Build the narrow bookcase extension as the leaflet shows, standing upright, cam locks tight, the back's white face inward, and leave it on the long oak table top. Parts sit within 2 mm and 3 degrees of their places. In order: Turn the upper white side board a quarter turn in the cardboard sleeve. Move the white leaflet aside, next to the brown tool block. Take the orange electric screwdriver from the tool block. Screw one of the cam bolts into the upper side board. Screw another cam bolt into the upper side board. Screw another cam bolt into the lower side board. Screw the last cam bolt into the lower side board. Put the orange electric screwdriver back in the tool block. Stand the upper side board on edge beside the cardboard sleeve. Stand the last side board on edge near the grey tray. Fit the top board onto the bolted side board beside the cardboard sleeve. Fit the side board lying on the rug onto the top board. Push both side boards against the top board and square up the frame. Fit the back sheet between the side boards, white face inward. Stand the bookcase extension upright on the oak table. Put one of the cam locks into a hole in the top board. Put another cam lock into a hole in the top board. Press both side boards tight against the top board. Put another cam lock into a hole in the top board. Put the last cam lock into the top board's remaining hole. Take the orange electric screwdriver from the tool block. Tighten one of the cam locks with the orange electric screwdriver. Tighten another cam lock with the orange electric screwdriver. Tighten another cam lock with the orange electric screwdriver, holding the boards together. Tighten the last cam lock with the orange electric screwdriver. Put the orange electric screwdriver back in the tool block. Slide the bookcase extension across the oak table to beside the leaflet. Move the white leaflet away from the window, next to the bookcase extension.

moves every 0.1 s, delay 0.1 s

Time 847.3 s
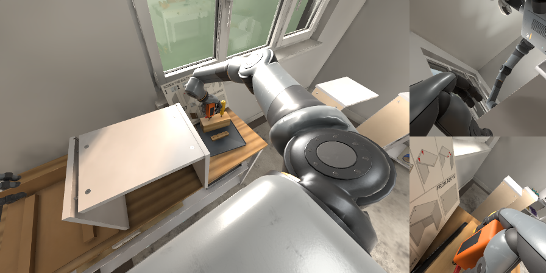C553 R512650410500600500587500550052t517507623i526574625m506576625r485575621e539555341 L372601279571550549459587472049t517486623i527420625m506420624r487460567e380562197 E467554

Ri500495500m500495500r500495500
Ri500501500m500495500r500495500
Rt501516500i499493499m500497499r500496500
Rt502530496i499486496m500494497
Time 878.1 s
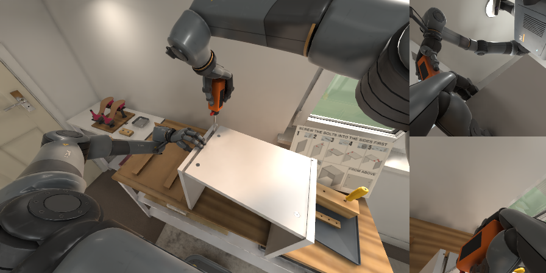C545 R512566364504600503574495567035t507519622i525568625m506573626r486561621e555515284 L495614345582538457467593518057t517489624i527416624m506414624r487459567e409576312 E522545

L495499500507500512500t501497500i500505501m500506500
L495495500507500513500t500506500i500501500m500504500r500500502
L495493499507500512500t500507500
L495491500506500511500m500504500
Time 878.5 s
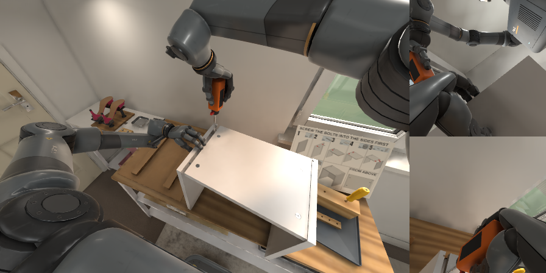C545 R512566364504600502574496567035t507519622i525568625m506573626r486561621e555515282 L493612345574555461452584526054t517485624i527416625m506414624r487460564e405567310 E522545

L494489501505500510500
L493489501504500508500m500501500
L493490501504500506500m500499500
L492493502503500504500
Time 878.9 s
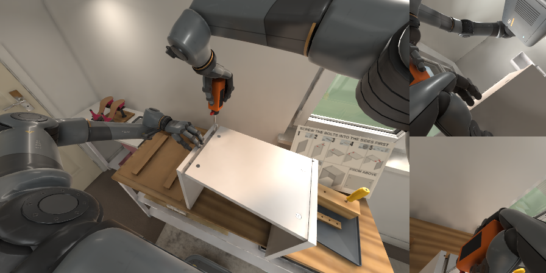C545 R512566364504600502574496567035t507519622i525568625m506573626r486561621e555515282 L491608345565568466440573531058t517491623i527416624m506417624r487459567e401559308 E522545

L491494504501500503500
L490496505
L489498505
L493500503
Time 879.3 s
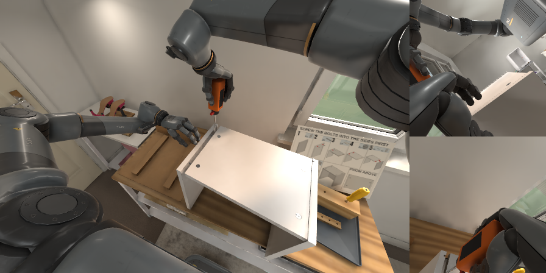C545 R512567364504600502574496567035t507519622i525568625m506573626r486561621e555515282 L486605347562572468436570533058t517491623i527416624m506416624r487459567e400556307 E522545

hold
hold
hold
hold
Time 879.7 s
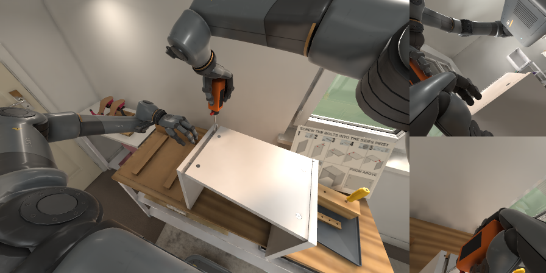C545 R512567364504600502574496567035t507519622i525568625m506573626r486561621e555515282 L485605348562572467436570533058t517491623i527416624m506416624r487459567e400556306 E522545

R502498496 L507502500502501502500t500501500i500499500m500499500
R505496494 L515503500502502503500t500502500i500498500m500498500
R508496493 L519503499502502504500
R509498492 L521503499502502504500m500498500
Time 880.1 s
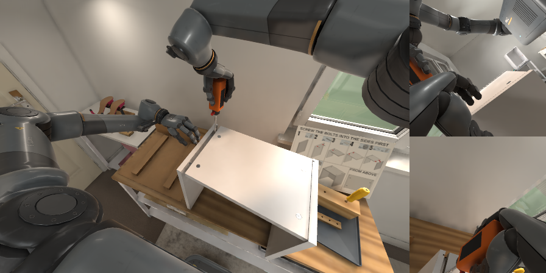C545 R514566363504600502574496567035t507519622i525568625m506573626r486561621e557514282 L488605348559574468435568535059t517491623i527415624m506415624r487459567e402557308 E522545

R508500491 L520503498503502503500t500501500
R507501492t509533491 L517504497502502503500
R505502494 L512504496
R503504496 L509504496501500501500
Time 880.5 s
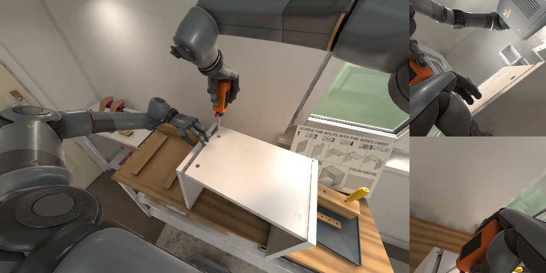C545 R517565360504600502574496567035t507519622i525568625m506573626r486561621e561512280 L496607347554578468433563540062t517493623i527414624m506414624r487459567e404558311 E522545

R502503498 L508504495501500501500
L508504495501500501500
hold
hold
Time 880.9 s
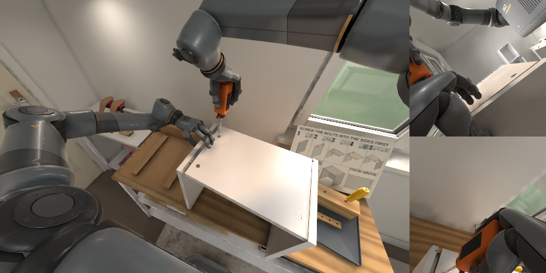C545 R518567359504600502574496567035t508519622i525568625m506573626r486561621e562511280 L500608345553579469432561540062t517493623i527414624m506414624r487459567e406559312 E522545

L500501499
hold
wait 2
R500499498
R499499497
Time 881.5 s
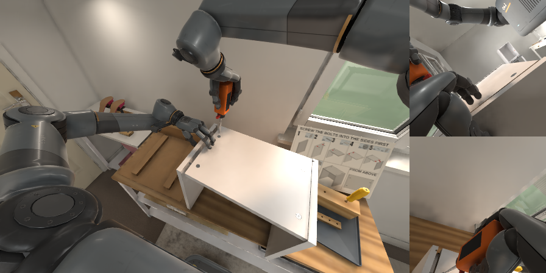C545 R518567359504600502574496567035t508519622i525568625m506573626r486561621e562511280 L500608345553579469432561540062t517493623i527414624m506414624r487459567e405559312 E522545

R498499497
R499499498
hold
hold
hold
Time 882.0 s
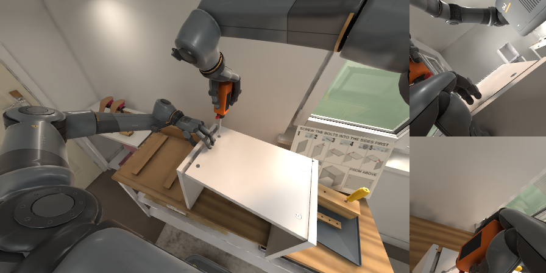C545 R517566358504600502574496567035t508519622i525568625m506573626r486561621e562511280 L500608345553579469432561540062t517493623i527414624m506414624r487459567e406559312 E522545

R502500498 L500503500
R503500497 L500506500
R503500496 L500508499499500499500
R503500497 L499508500499500498500
R502500498 L499509500499500498500e502501502
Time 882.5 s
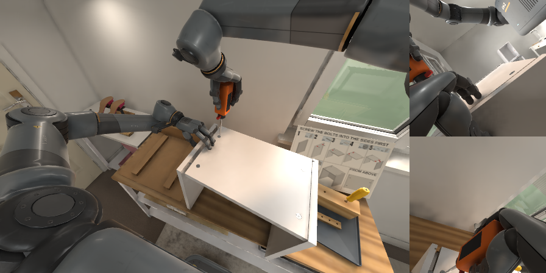C545 R518566357504600502574496567035t508519622i525568625m506573626r486561621e564511279 L500610345554578469433562540063t517493623i527414624m506413624r487459567e406560312 E522545

Rt507533491 L499511500499500498500i500501501m500502501
R501500500 L499512500498500498500m500504501
L499513500498500499500i500504501
L500512499m500508500
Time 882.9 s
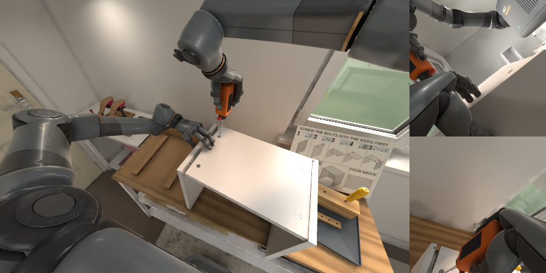C545 R519566357504600502574496567035t508519622i525568625m506573626r486561621e564511280 L499611346558575467436567538068t517493623i528409625m506408625r487459567e407562313 E522545

Li499508500m500510500
Li499509500m500511500
Li499510500m500512500
Li499510500m500513500
Li499511500m500514499r500501500
R500501502 Li499511500m500515499
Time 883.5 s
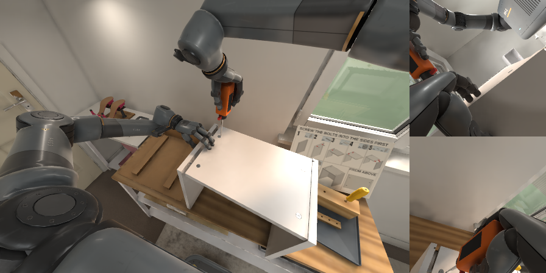C545 R519566357504600502574496567035t508519622i525568625m506573626r486561621e564511280 L500612346559573466438569537067t517493623i528410624m506409624r487460567e407563313 E522545

R500501503 Li499512500m500515499
Li499512501m500516500
Lr500499500
Li499512500m500516499
Li499512500m500517499
L499514500501500502500
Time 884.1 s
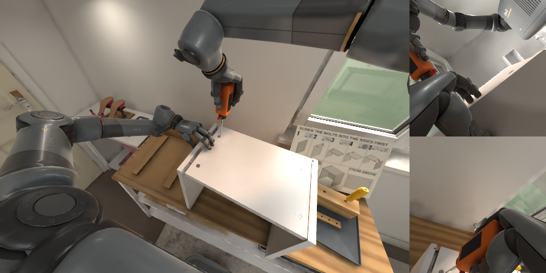C545 R519566358504600502574496567035t508519622i525568625m506573626r486561621e564511280 L500611346560573466438569537065t517493623i527412625m506410625r487460567e407563314 E522545

L499518501500500501500i499512500m500517498
L498520501499500500500
L499522501498500499500m500518498
L500522501497500499500m500519498
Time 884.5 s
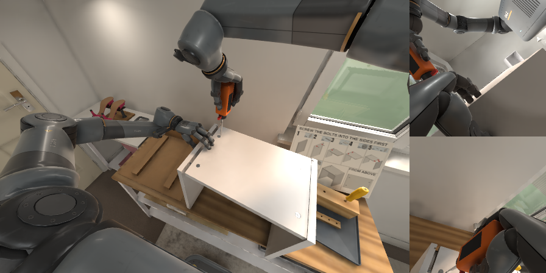C545 R519566358504600503574496567035t508519622i525568625m506573626r486561621e564511281 L500612347563569464441572536065t517493623i527412625m506410625r487459567e408565314 E522545

L500521501497500499500i499514500m500520498r500501500
L500521501497500499500i499515500
L501521500497500499500m500521497
L501521500497500499500i498516499
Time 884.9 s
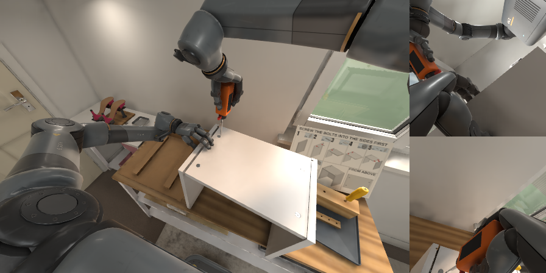C545 R519566358504600503574495567035t508519622i525568625m506573626r486561621e564511281 L500613347568561461448579533066t517493623i527411625m506411625r487459566e410569315 E522545

L501521500497500499500m500521496
L502521500496500499500i498517499m500521496
L502521500495500499500r500502500
L502521500495500499500m500521495
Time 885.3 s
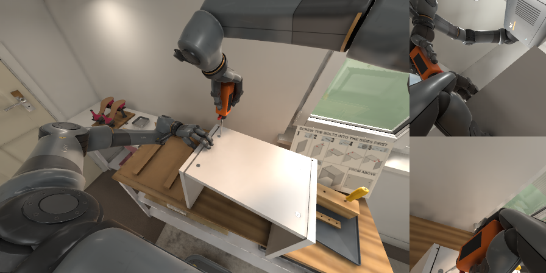C545 R519566358504600503574495567035t508519622i525568625m506573626r486561621e564511281 L501613347573555459454584530065t517493623i527411625m506412625r487459567e411572315 E522545

L503521499496500498500i498518499m500522495
L504521499496500497500
L504521499495500497500t500499501i498519499
L505520499495500498500t501497502i498520499m500523495r500500499
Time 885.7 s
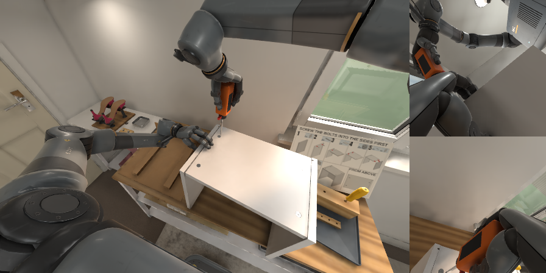C545 R519566358504600503574495567035t508519622i525568625m506573626r486561621e564511281 L501614347576549457459587527068t516495623i527411625m506411625r487461567e412575315 E522545

Li498521499
Lt501494501m500524494r500499500
R503502504 Lt502494501i498522499m500525494
Lt502494501i498523499
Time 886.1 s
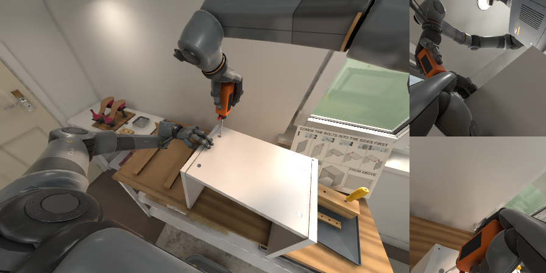C545 R519566358504600503574495567035t508519622i525568625m506573626r486561621e565511281 L501614347577547456461589525069t516496624i527410625m506411625r487461566e413576315 E522545

Lt502493501i498524498m500526493
Lt502492501
R501502505 Li498525498m500526493
Lt502491501m500526493
Lt502490501i498526497m500527493
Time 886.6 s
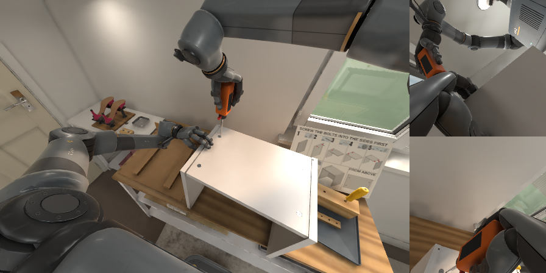C545 R519566358504600503574495567035t508519622i525568625m506573626r486561621e565511281 L501614347577547456461588525069t516496624i527411625m506411625r487460567e413576315 E522545

Lt502489501
Lt503489501i498527497
Lt503488501
R501504507 Lt503487500m500528492
R500505510 Li497528496
R501507509 L504519499497500499500t503486500
R502508506 Lt503485500i497529496m500528492
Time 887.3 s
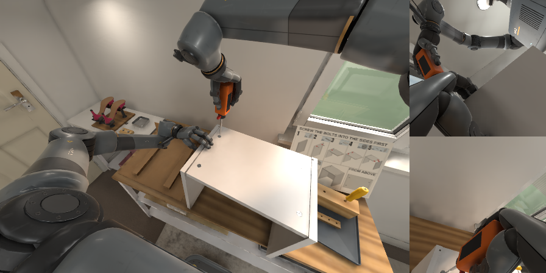C545 R518567359504600503574495567035t508519622i525568625m506573626r486561621e563512282 L501614347577546456461589525069t516497623i527411625m506412624r487460567e413576315 E522545

R502509505 Lt503484501m500528492
R501508504 Lt503483501m500529492
R501506504 Lt503482501i497529496
Li497530496
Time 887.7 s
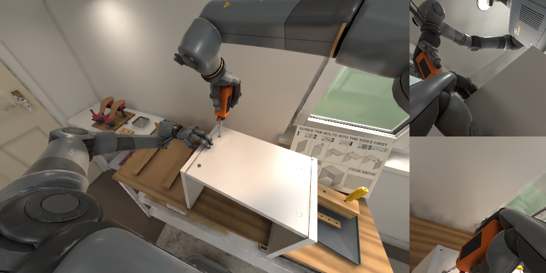C545 R518569360504600503574495567035t508519622i525568625m506573626r486561621e563513282 L501614347577546456461589525069t516497623i527412625m506412624r487460567e413576315 E522545

Lt503481500i497530495
Lt503480500
R502505504 Li497531495m500530492
R502507504 Lt504479500
R502510505 Lt504478500
R502512505 Lt504477500i497532495
R502514505 L504520499
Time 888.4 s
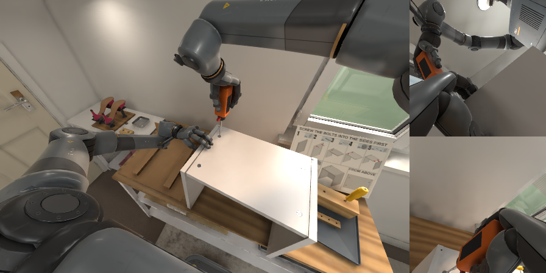C545 R518569360504600503574495567035t507519622i525568625m506573626r486561621e563513283 L501614347577546456461589525068t516497623i527412624m506412624r487460567e413576315 E522545

Lt504476499
R503515505t512532491m500484495 Lt504476499i497533494m500531491
Lt504475499
R502516505 Lt504474499
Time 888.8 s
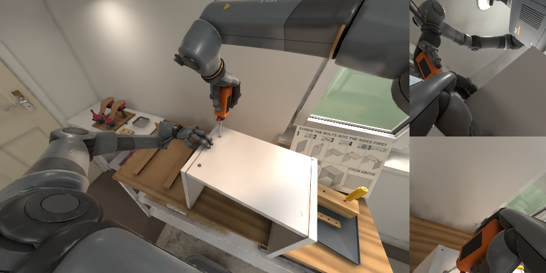C545 R518569360503600503574495567035t507519622i525568625m506573626r486561621e563513283 L501614347577546456461589525068t516496623i527412624m506412624r487460567e414577316 E522545

Li497534494
Lt505473498
hold
Lt505472498m500532491
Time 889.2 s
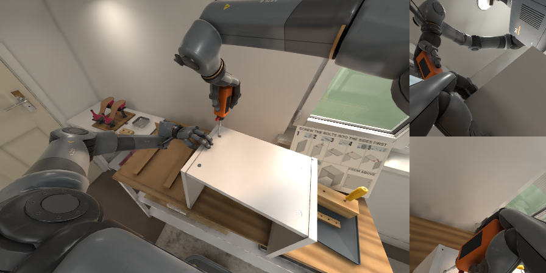C545 R518569360503600503574496567035t510519622i525568625m506572625r486561621e563513283 L501614347577546456461589525068t516496623i527412625m506412624r487460567e413577316 E522545

Lt505472498
Lt505471498
hold
R502515505 Lt505470498
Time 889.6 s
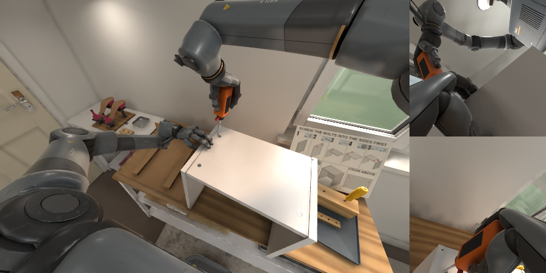C545 R518570360503600504574495567035t511519622i525569625m506572625r486561621e563513283 L501614347577546456461589525067t516496623i527412625m506412624r487460567e413577316 E522545

hold
hold
Lt506469497
hold
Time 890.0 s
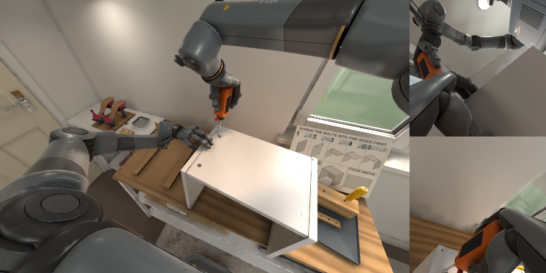C545 R518570360504600504574495567035t511519622i525569625m506572625r486561621e563513283 L501614347577546456461589525067t516496623i527412625m506412624r487460567e413577316 E522545

Lt506468497
hold
Lt506468497m500532491
Lt506467497
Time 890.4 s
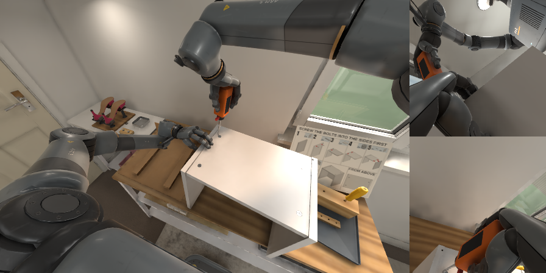C545 R518570360504600504574495567035t511519622i525569625m506572625r486561621e563513283 L501614347577546456461589525067t516495623i527412624m506412624r487460567e413577316 E522545

hold
Lt506467496
Lt506466496
hold
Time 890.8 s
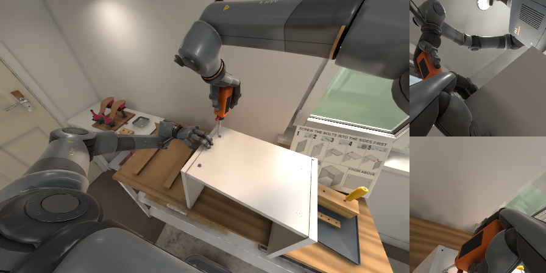C545 R518570360504600504574495567035t511519622i525569625m506572625r486561621e563513283 L501614347577546456461589525067t516495624i527412624m506412624r487460567e413577316 E522545

R501513505
R501509505
R501503505
R501498505
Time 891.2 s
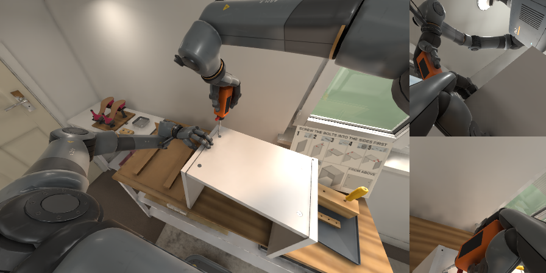C545 R518569360504600503574495567035t511519622i526569625m506572625r486561621e563513283 L501614347577546456461589525067t517495624i527411624m506412624r487460567e413577316 E522545

R502492504 Li497535494
R502489504
R502490503
Lt506466495
